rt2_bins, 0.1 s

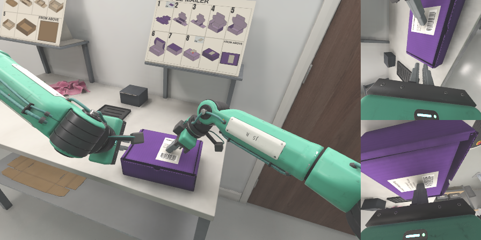R 610 -44 94, -3 57 -82, -100 -9 -2, 0. L 518 70 150, 70 6 -71, -71 -7 -70, 10. Base. Camera 172 -194 521, 80 23 -55, 31 -95 7

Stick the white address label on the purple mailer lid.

0 128 128 130 128 128 128 255 128 128 128 128 128 128 231 128 128 128
